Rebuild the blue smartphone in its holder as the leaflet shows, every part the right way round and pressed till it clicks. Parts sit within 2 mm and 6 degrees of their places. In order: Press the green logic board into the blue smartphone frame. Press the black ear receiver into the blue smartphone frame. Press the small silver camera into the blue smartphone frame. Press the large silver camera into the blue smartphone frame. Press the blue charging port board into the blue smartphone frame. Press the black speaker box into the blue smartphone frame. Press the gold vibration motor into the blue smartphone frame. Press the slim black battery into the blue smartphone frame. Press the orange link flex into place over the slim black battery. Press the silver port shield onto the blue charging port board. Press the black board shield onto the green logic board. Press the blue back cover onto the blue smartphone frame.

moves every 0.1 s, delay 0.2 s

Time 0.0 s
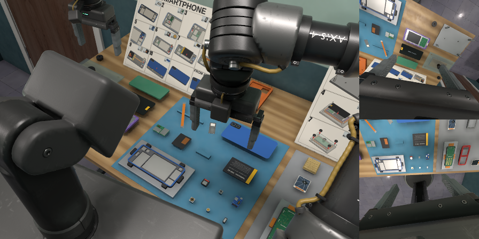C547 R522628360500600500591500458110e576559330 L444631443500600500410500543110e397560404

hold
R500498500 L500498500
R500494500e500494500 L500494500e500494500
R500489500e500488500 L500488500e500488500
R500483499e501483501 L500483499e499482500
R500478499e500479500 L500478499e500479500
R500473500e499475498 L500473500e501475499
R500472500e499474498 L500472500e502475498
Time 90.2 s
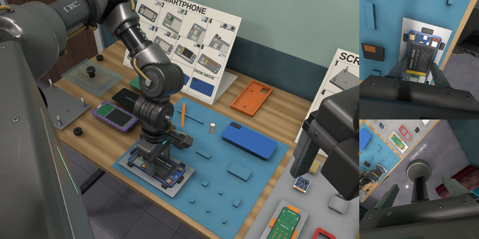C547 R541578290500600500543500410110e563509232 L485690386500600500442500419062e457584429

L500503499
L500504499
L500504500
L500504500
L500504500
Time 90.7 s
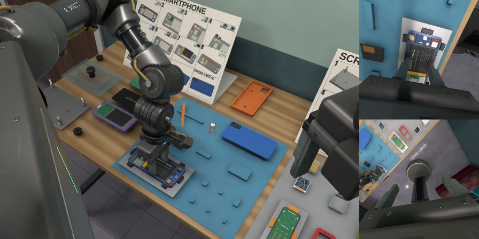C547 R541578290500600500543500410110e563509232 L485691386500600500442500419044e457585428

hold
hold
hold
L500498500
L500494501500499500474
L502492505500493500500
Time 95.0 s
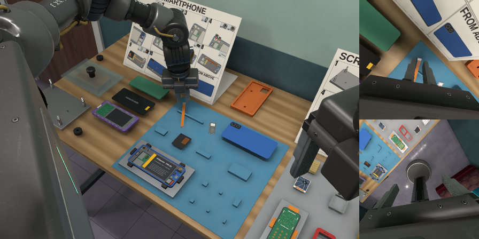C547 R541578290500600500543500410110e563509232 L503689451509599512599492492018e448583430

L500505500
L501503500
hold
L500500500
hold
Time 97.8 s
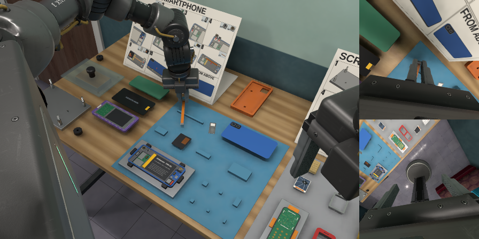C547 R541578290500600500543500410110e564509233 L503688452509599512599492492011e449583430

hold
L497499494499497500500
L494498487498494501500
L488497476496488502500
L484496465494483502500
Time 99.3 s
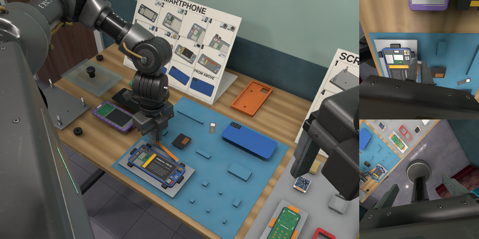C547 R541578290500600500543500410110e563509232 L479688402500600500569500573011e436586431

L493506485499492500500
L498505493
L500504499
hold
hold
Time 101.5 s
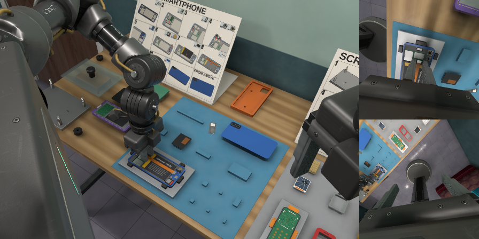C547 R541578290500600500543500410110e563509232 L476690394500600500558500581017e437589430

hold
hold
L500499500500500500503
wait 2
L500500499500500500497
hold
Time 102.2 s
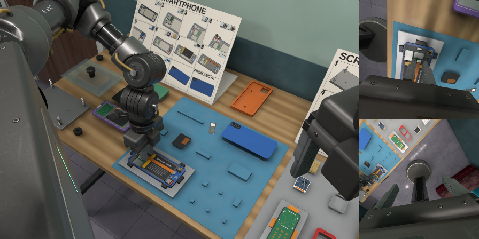C547 R541578290500600500543500410110e563509232 L476690394500600500558500581018e437589430

L505500496499500500480
L514500491
L522500486e530504496
L524500483
L519500487
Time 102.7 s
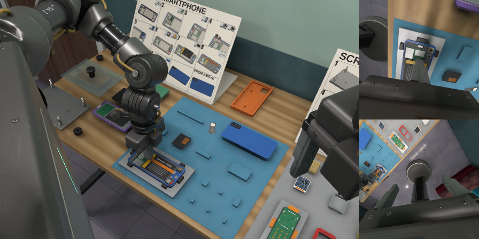C547 R541578290500600500543500410110e563509232 L478690393500600500558500581000e440590430

L510502493
L502503498
L498504500
L499504500
L500504500
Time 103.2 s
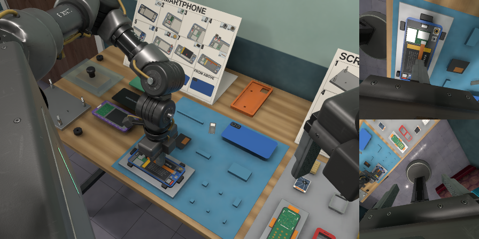C547 R541578290500600500543500410110e563509232 L485690387500600500558500581000e450592428

L501503500
L501503500
hold
hold
L501498500
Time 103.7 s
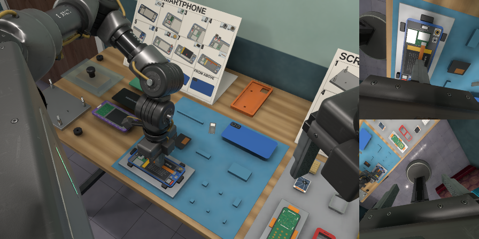C547 R541578290500600500543500410110e563509232 L485691387500600500558500581000e450592428

L502494501500501500528
L507492507500505500500
L514493514500511500500
L525494524500520500500
L535495533500528500500
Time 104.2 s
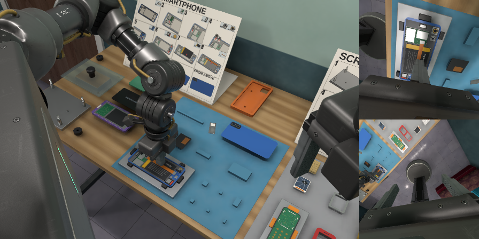C547 R541578290500600500543500410110e563509232 L486689388500600500560500580004e450591429

L543497541500534500500e520489498
L547500544500537500500e526490496
L549503546500539500500e531493493
L547505544500538499500e535496490
L542506540501534499500
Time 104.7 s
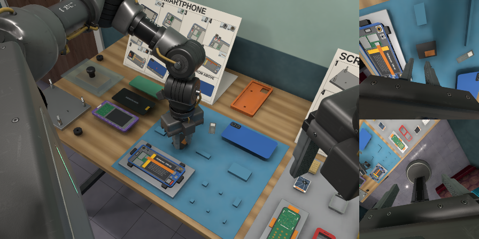C547 R541578290500600500543500410110e563509232 L504688405499600499591501542028e457586428

L538506536501530499500
L527506526501522500500
L517504516501514500500
L508502507501507499500
L502501503
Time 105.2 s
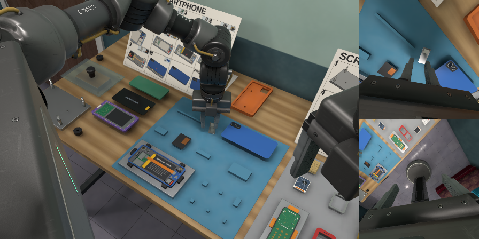C547 R541578290500600500543500410110e563509232 L524691424499600499599500489028e474586422

hold
L499500500500500500500
hold
hold
L500506499
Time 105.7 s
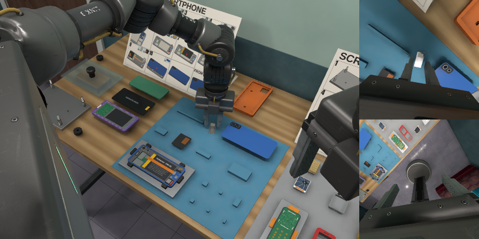C547 R541578290500600500543500410110e563509232 L525691426500600500599500483028e476586421

L500511499
L500512499
L500509500
L500505500
L500503500
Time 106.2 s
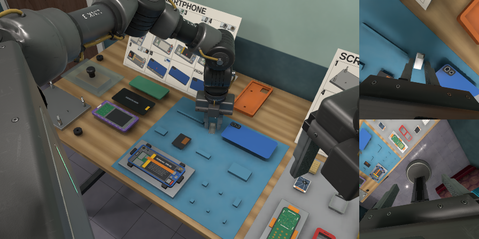C547 R541578290500600500543500410110e564509232 L526695426500600500598500483028e477588420

hold
L500501500500500500497
L500501500500500500496
L500501500500500500508
hold
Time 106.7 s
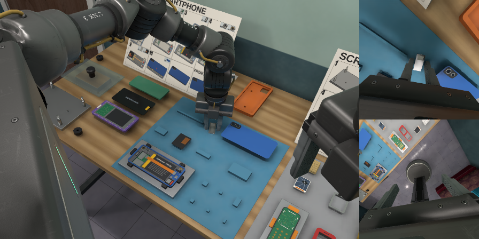C547 R541578290500600500543500410110e564509232 L526696426500600500599500483028e477589420

L500501500500500500497
hold
hold
L499501500500500500497
hold
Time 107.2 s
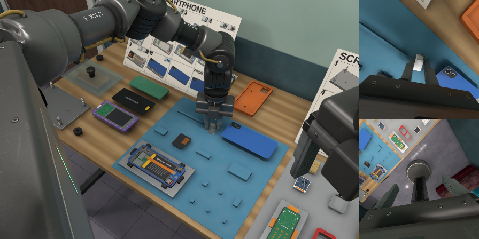C547 R541578290500600500543500410110e564509232 L526696426500600500599500483022e477589420

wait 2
L500499499
L500497499
L500492500
L500489500
L500489500
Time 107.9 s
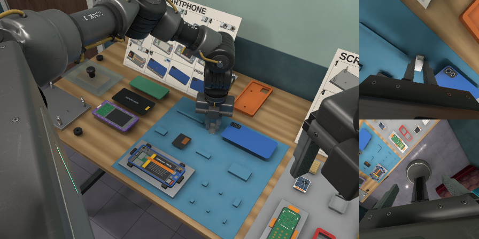C547 R541578290500600500543500410110e564509232 L526696426500600500599500483020e477589420

L500491500
hold
L500498500
hold
hold
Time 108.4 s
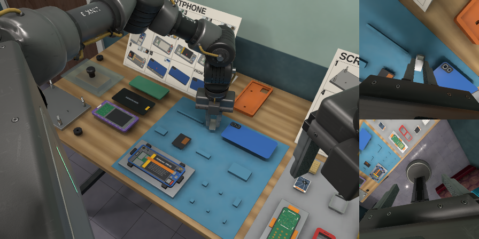C547 R541578290500600500543500410110e563509232 L526691426500600500599500483020e476586421

L497498495500502500500
L492497488500504500500
L485495476500507500500
L478493466500509500500
L473492456500512500500
L469493450500514500500e486493507
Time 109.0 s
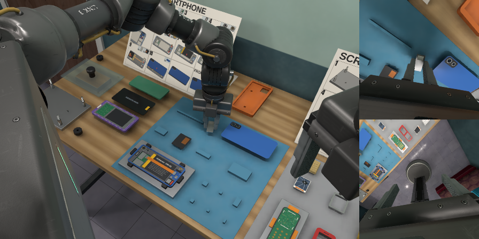C547 R541578290500600500543500410110e564509232 L523690421500600500597500478020e473585423

L468495447499515500500
L467497446499514500500
L468501449499514501500
L470504453500513501500
L477505463500510500500
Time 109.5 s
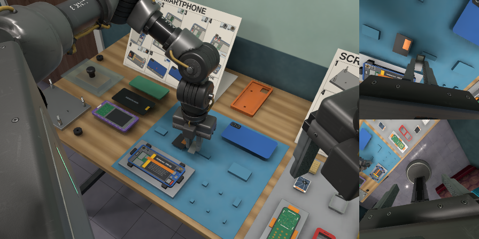C547 R541578290500600500543500410110e563509232 L508687397501600500590500456020e466583426

L484504473499507500500
L491504485499504500500
L497504494
L499503499
L500502500500500501500
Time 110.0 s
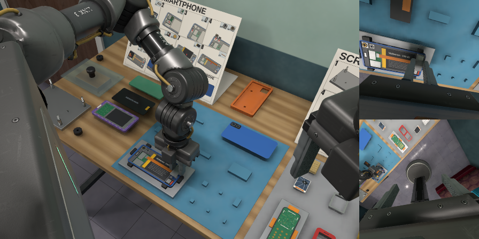C547 R541578290500600500543500410110e563509232 L498689380500600500582500442020e468588424

hold
hold
hold
hold
L500501500
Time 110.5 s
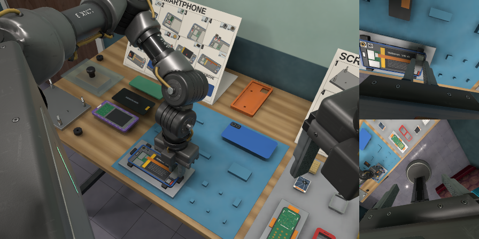C547 R541578290500600500543500410110e563509232 L497690380499600500581500442020e469589424

hold
L499502500
hold
L500501500500500499505
hold
hold
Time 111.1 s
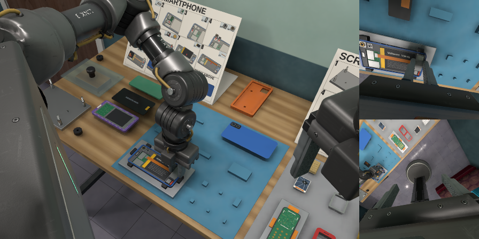C547 R541578290500600500543500410110e563509232 L497690380500600500581500442020e468589424

L500501500
hold
L500500500
L500498500
L500497500
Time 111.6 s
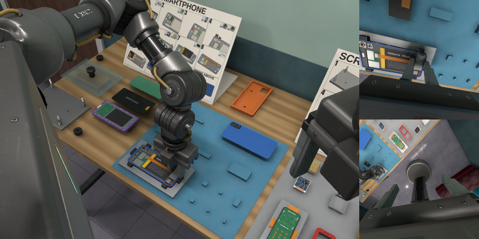C547 R541578290500600500543500410110e563509232 L497690380500600500581499442025e468589424

L500497500
hold
hold
hold
L500500500500500500475
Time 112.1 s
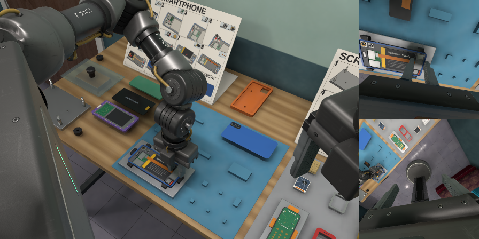C547 R541578290500600500543500410110e563509232 L497690380500600500581499442025e468589424

L500499500
hold
L500500500
L500502500
L500503500
L500503500
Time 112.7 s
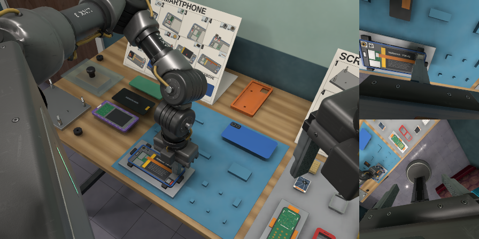C547 R541578290500600500543500410110e563509232 L497689380500600500581499442000e468588424

L500503500
L500504499
L500504499
hold
hold
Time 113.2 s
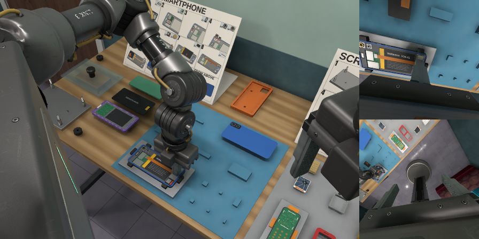C547 R541578290500600500543500410110e563509232 L497691380500600500581500442000e468589424

hold
L500497500500500501500
L500493500500499501540
L501492502500493500540e500492502
L500495505500485500540e497495502
L500498509500474500540e493496504
